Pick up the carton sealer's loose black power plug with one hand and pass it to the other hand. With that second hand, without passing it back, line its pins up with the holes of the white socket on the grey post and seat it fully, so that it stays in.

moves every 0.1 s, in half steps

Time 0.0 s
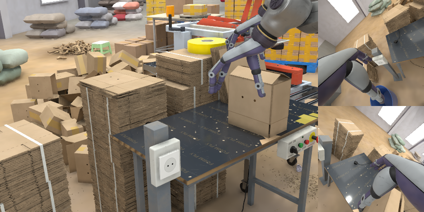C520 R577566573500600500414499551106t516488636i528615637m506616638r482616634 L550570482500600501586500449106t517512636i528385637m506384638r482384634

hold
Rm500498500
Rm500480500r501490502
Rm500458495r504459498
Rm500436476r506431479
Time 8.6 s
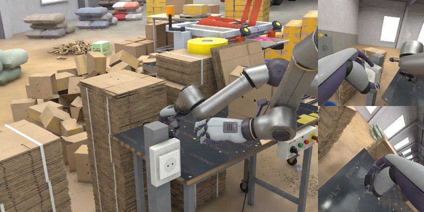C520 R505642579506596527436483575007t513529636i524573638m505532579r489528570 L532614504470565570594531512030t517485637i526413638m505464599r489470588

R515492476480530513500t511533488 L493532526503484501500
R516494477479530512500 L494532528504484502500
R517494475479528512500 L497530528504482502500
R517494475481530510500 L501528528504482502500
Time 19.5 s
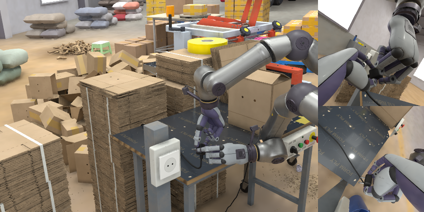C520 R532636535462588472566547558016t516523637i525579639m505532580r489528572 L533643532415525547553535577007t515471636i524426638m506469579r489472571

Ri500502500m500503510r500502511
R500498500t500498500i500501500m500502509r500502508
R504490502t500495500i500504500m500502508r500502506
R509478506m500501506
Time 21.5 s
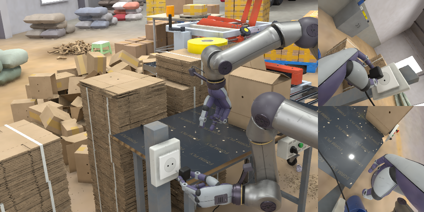C520 R538620540462588472566547558030t516515637i526587638m505537599r489531588 L515646496437493577577487562007t516471636i524426638m505468578r489472570

L484502501504504499500
hold
L500500500
hold
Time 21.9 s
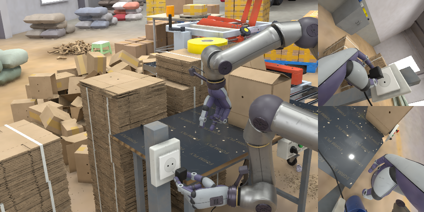C520 R538620540462588472566547558030t516515637i526587638m505537599r489531588 L512647496439490578579485560007t516471636i524426638m505468578r489472570

hold
hold
hold
hold
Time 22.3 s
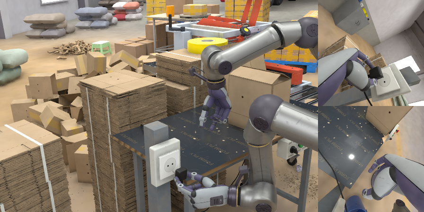C520 R538620540462588472567547558030t516515637i526587638m506537599r489531588 L512647496439490578579485560007t516471636i524426638m506468578r489472570

hold
hold
hold
hold
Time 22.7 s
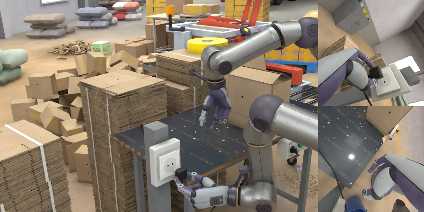C520 R538620540462588472566547558030t516515637i526587638m506537599r489531588 L512647496439490578579485560007t516471636i524426638m505468578r489472570

hold
hold
hold
hold
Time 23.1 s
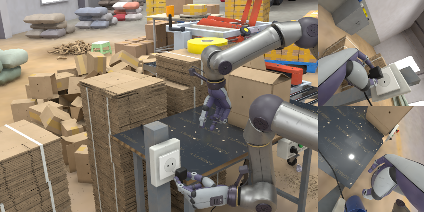C520 R538620540462588472566547558030t516515637i526587638m505537599r489531588 L512647496439490578579485560007t516471636i524426638m505468578r489472570

hold
hold
hold
hold
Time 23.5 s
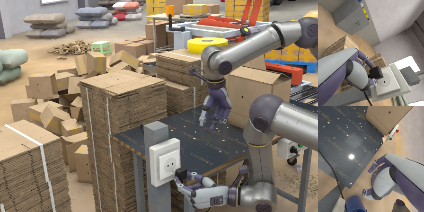C520 R538620540462588472566547558030t516515637i526587638m506537599r489531588 L512647496439490578579485560007t516471636i524426638m505468578r489472570

hold
hold
hold
hold
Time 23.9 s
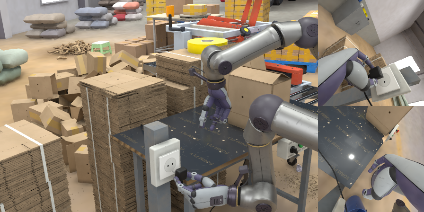C520 R538620540462588472566547558030t516515637i526587638m506537599r489531588 L512647496439490578579485560007t516471636i524426638m505468578r489472570

Lt507468488i497533485
hold
hold
L498498504499500498500
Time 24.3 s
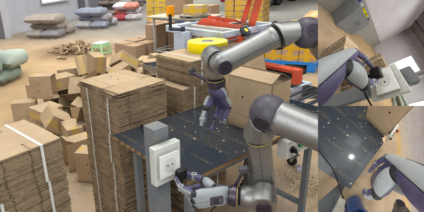C520 R538620540462588472566547558030t516515637i526587638m505537599r489531588 L512647496439490578579485560007t516471636i524426638m505468578r489472570

L498494508498502497500
L497494509495502496500
L496496508
L494494509498500497500
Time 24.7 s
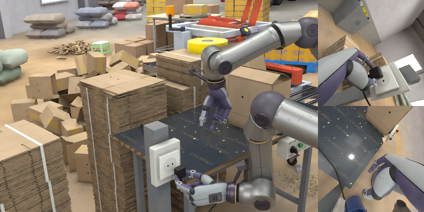C520 R538620540462588472567547558030t516515637i526587638m506537599r489531588 L511646498439493579579485559007t517471636i524426638m506468578r489472570

L495496511498500497500
L497496509
L496498508497502499500
L494498509
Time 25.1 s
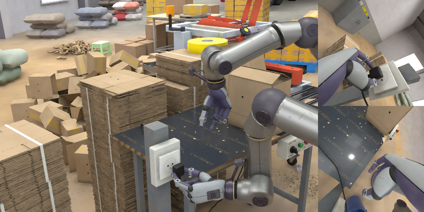C520 R538620540462588472567547558030t516515637i526587638m506537599r489531588 L510645500439495579579484559007t516471636i524426638m505468578r489472570

L494498509499500498500
L496498508
L496498505
L495500503
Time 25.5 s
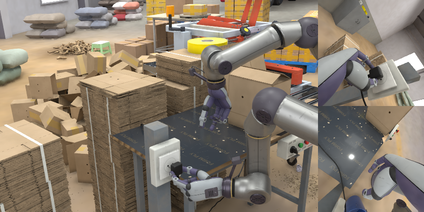C520 R538620540462588472567547558030t516515637i526587638m506537599r489531588 L509645501439496579579484559007t516471636i524426638m506468578r489472570

L497500502
L498500504
L498500504
L498500504
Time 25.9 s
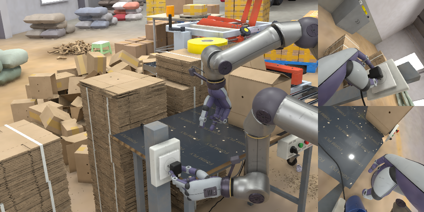C520 R538620540462588472566547558030t516515637i526587638m506537599r489531588 L508645502439496579579484559007t516472636i524427638m506468578r489472570

L496500505
L494500506
L495500503
L497498502
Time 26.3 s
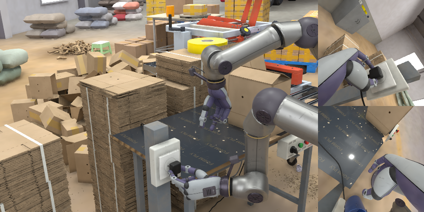C520 R538620540462588472566547558030t516515637i526587638m505537599r489531588 L507645503439496580579484559008t516472636i524427638m505468578r489472570

hold
hold
hold
L495500503
L493500507
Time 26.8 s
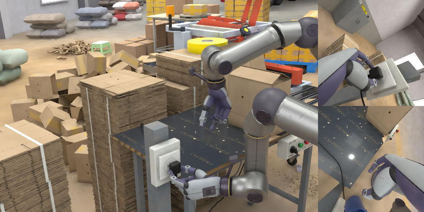C520 R538620540462588472566547558030t516515637i526587638m506537599r489531588 L507645503439496580579484559008t516472636i524427638m505468578r489472570

L490498511
L490498514
L490498514
L490498511
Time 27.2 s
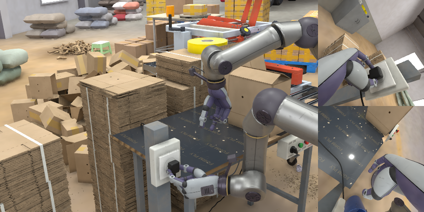C520 R538620540462588472566547558030t516515637i526587638m506537599r489531588 L506645505439496579579484559008t516472636i524428637m505468578r489472570

L487498513t508466488i497532486
L487498516
L486496519t504466489
L483496521
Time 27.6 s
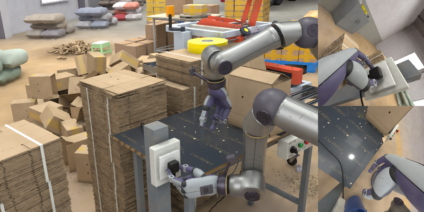C520 R538620540462588472566547558030t516515637i526587638m505537599r489531588 L506645505439496579579484560008t516473636i524428637m506468578r489472570

L480496525
L482498524
L482498527
L478498529
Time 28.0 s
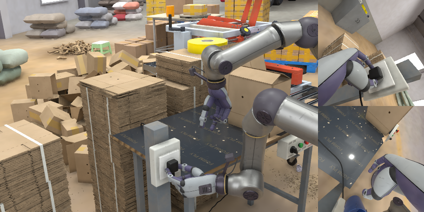C520 R538620540462588472566547558030t516515637i526587638m506537599r489531588 L505645506439496579579483560008t515473636i524429637m505468578r489472570

L500500500
hold
hold
hold
R500500500 L498500504
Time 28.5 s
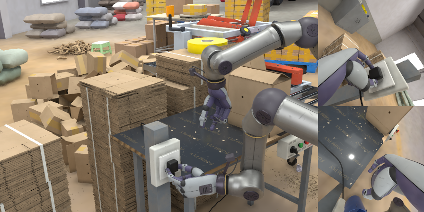C520 R538620540462588472566547558030t516515637i526587638m505537599r489531588 L505645506439496579579484559008t515473637i524428637m506468578r489472570

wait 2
L500500500
R500500500 L503500498
L506500494
L506500494
hold
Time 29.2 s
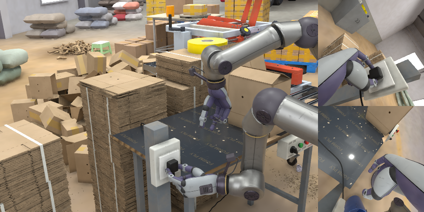C520 R538620540462588472567547558030t516515637i526587638m506537599r489531588 L505645506439496579579484559008t515472637i524427638m506468578r489472570

hold
hold
L500500500
hold
hold
hold
R500500500 L500500500500500500500
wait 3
Lt504473492i498526490
Lt501490498i499510497
Lt500501500i500499500
Lt500501500i500499500
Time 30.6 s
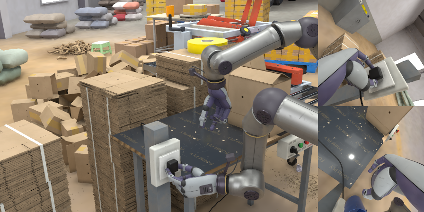C520 R538620540462588472567547558030t516515637i526587638m505537599r489531588 L505645506439496579579483560010t515474637i525426638m505468578r489472570

Lt500501500i500498500
Lt500502500i500498500
Lt501505500i501495500m500500502r500500502
Lt502507499i501493500m500498510r500499509
Lt501505500i500495500m500498510r500499510
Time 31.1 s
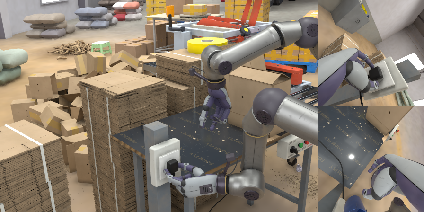C520 R538620540462588472567547558030t516515637i526587638m505537599r489531588 L505645506439496579579484559020t516480637i525419638m506468584r489472576

Lt501502500m500497510r500498510
L502500499t500501500i500498500m500497510r500498509
L508500490t501504500i501495500m500497509r500499507
L516500477m500498507r500499505
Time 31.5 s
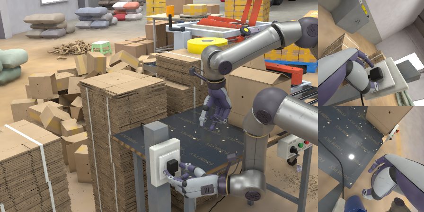C520 R538620540462588472567547558030t516515637i526587638m505537599r489531588 L506645505439496579579484559025t516482637i525416638m505465595r489470586

L523502466
L529502460
L528502462
L524500467
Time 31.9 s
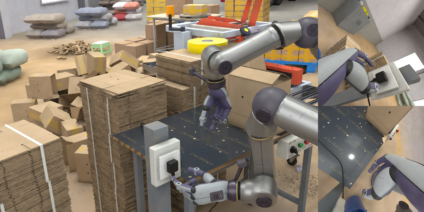C520 R538620540462588472566547558030t516515637i526587638m505537599r489531588 L512645496439497579579484560030t517485637i526413638m506464598r489469588

L518500476
L512500482
L506500491
hold
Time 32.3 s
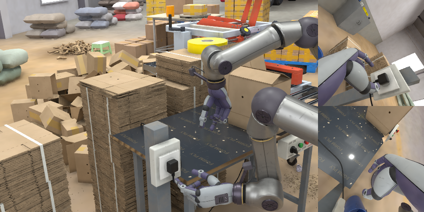C520 R538620540462588472566547558030t516515637i526587638m505537599r489531588 L515645493439496579579484560030t517485637i526413638m505464598r489469588

hold
hold
hold
hold
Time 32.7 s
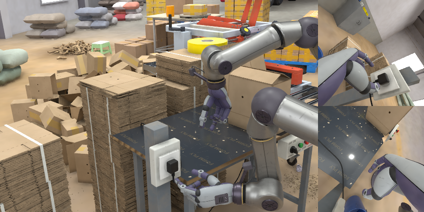C520 R538620540462588472566547558030t516515637i526587638m506537599r489531588 L515645493439496579579484560030t517485637i526413638m505464598r489469588

hold
hold
hold
hold
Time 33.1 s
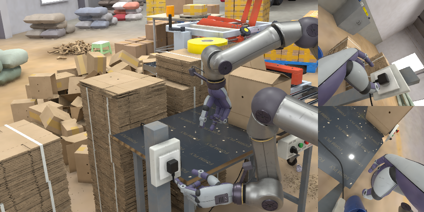C520 R538620540462588472566547558030t516515637i526587638m505537599r489531588 L515645493439496579579484560030t517485637i526413638m505464598r489469588

done
